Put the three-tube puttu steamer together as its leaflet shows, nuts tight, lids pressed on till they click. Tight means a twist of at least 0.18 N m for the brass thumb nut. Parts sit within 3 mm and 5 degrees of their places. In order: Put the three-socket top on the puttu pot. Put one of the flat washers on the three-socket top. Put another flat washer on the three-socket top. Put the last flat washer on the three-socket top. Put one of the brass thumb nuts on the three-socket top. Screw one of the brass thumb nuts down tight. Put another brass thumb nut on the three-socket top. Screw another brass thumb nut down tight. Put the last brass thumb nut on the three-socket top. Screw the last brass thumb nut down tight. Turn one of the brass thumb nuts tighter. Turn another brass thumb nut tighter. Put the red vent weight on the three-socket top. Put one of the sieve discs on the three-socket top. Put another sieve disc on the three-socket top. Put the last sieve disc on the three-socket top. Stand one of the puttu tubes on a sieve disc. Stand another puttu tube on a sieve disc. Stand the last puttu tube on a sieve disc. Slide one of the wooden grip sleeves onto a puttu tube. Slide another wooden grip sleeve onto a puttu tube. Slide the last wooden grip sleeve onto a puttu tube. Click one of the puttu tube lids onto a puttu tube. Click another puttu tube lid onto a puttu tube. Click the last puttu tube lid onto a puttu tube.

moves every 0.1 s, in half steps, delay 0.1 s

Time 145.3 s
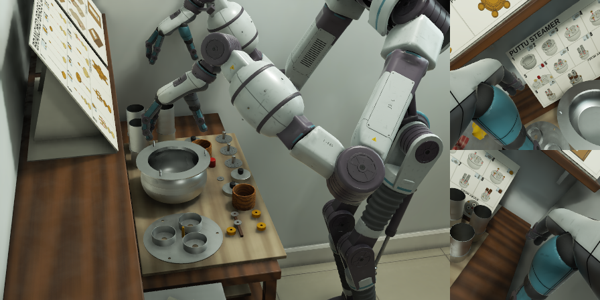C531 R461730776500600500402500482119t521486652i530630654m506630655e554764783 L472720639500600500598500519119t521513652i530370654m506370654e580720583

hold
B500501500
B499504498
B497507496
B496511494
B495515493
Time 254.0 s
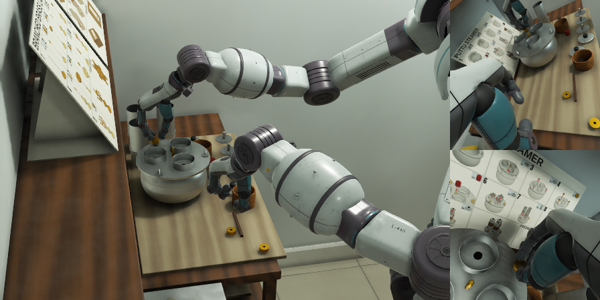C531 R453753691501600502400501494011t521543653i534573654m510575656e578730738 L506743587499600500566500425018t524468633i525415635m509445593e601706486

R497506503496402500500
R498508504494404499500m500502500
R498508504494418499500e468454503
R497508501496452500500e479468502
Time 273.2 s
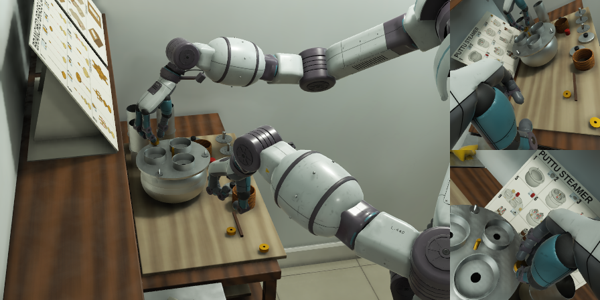C531 R452755691499600501427500432010t521543653i534573654m509573654e574723741 L506743586500600500566500425018t524468633i525415635m509445593e601706486

hold
hold
hold
R501508498501538498500e520530494
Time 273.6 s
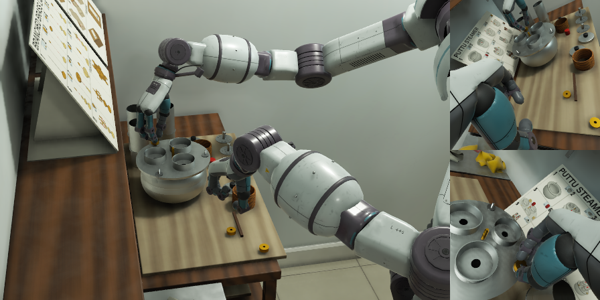C531 R452755691499600500436500424010t521543653i534573654m509572654e573722740 L506743586500600500566500425018t524468633i525415635m509445593e601706487

R502512496501574498500m500503502e536550494
R504514495501594498500m500503502e540558490
R503514497501598498500
R502514496501600498500
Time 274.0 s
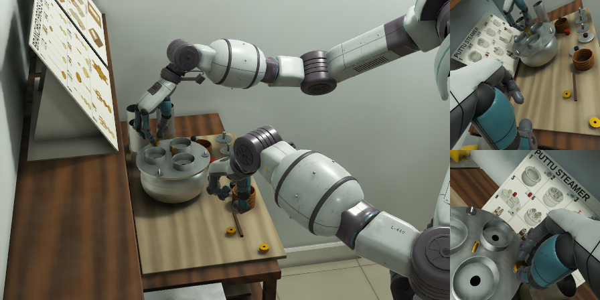C531 R452755690500600500408500462010t521543653i534573654m509574654e578731738 L506743586500600500566500425018t524468633i525415635m509445593e601706486

R500514496503606499500
R500514496503616499500
R500512496503624499500
R498508495503626499500m500503503
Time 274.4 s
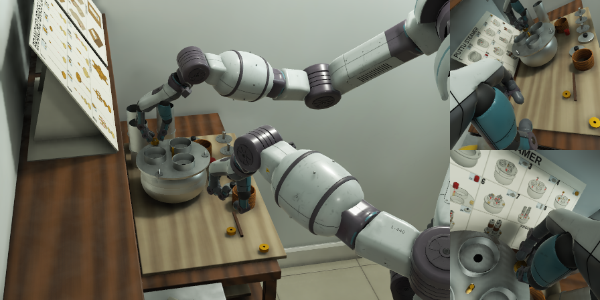C531 R452755690500600499407500536010t521543653i534573654m509573654e576736723 L506744586500600500566500425018t524468633i525415635m509445593e601706487

R500502496503568497500
R501498498503472499500e505498527
R502498505503402499500m501502502
R504498511500378500500
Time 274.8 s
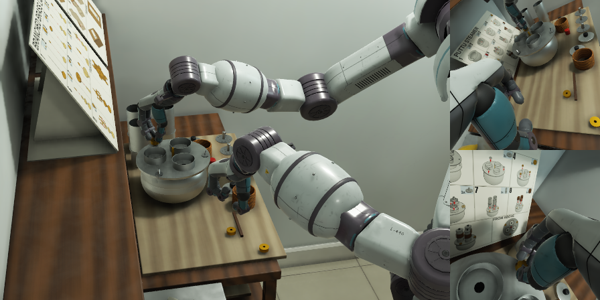C531 R452754689501600500416500554010t521543653i534573654m509572655e576736722 L506744586500600500566500425018t524468633i525415635m509445593e601706486

R502498510497380501500
R499500506495388502500
R497500503495396502500m500502500
R495504502496400500500
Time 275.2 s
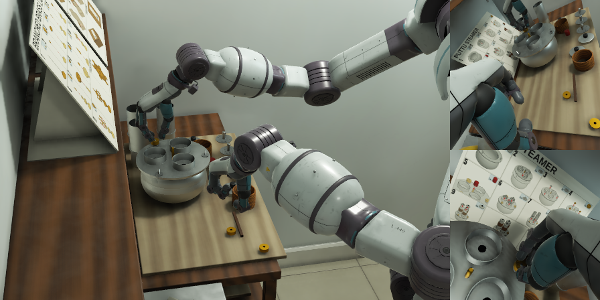C531 R453754690500600502403501477011t521543653i534573654m509574656e578731737 L506743586499600500566500425018t524468633i525415635m509445593e601706486

R496508505496402500500
R498508505494432499500m500502500
R499510502496500498500m500502500
R501514498499562497500
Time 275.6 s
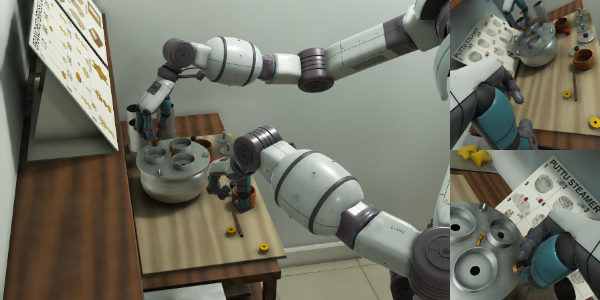C531 R452755691499600501429500430010t521543653i534573654m509574654e575725739 L506743586500600500566500425018t524468633i525415635m509445593e601706486

R503514497500592500500
R503512499500598500500m500502502
R502514496500602500500
R500514496501608498500
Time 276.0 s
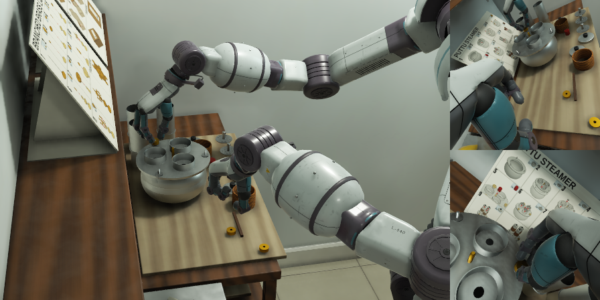C531 R452755690500600500401500483011t521543653i534573654m509574654e579733735 L506743586500600500566500425018t524468633i525415635m509445593e601706486

R500514496501614498500m500501502
R500510496503620497500m500501503
R500506496503620497500e454490389
R500500496503550497500
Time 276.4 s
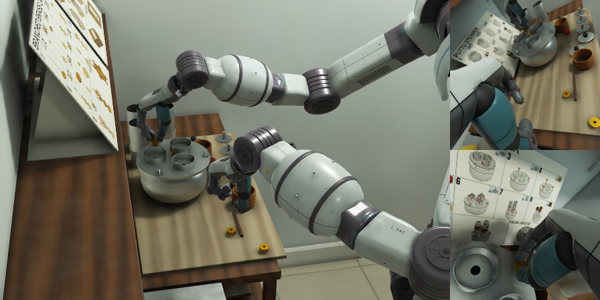C531 R452755690500600499419500558010t521543653i534573654m509574654e573735716 L506744586500600500566500425018t524468633i525415635m509445593e601706487

R501498498503456499500
R503500508502394501500e538504601
R504498511499378502500
R502498510497382501500
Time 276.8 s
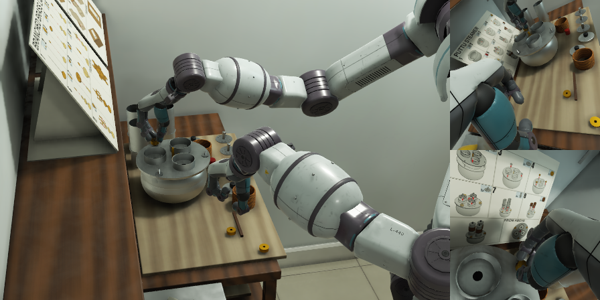C531 R452754689501600501405500532010t521543653i534573654m509573655e577735729 L506743586500600500566500425018t524468633i525415635m509445593e601706486

R498498504496392500500
R497500501496400500500
R497504503496402500500m500501499
R498508505494404499500m500500499
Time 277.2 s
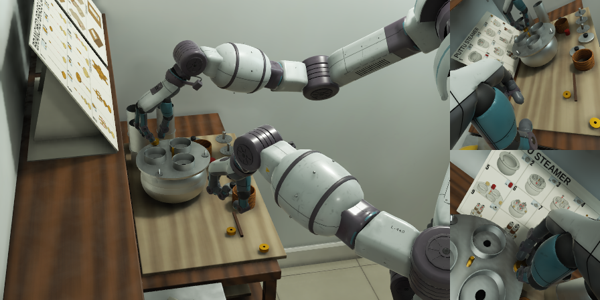C531 R452754690500600502409501459010t521543653i534573654m509574656e577728739 L506743586500600500566500425018t524468633i525415635m509445593e601706486

R498508505494438499500
R499510502496508500500
R501512498498566499500
R503514497501592498500
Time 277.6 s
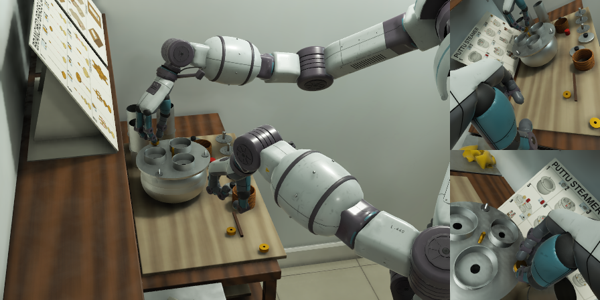C531 R452755690500600500420500440010t521543653i534573654m509572654e577727740 L506744586500600500566500425018t524468633i525415635m509445593e601706487

R503514497501598498500
R501514498501602498500
R500514500503610499500
R499514497503616499500
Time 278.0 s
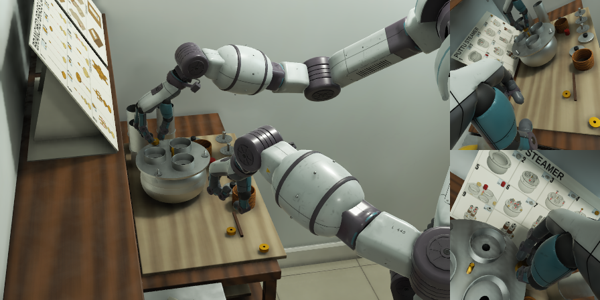C531 R452755690500600499400500503010t521543653i534573654m509574654e579734732 L506744586500600500566500425018t524468633i525415635m509445593e601706487

R500510496503622497500
R500506496503622497500
R500506496503586497500
Rm500500502
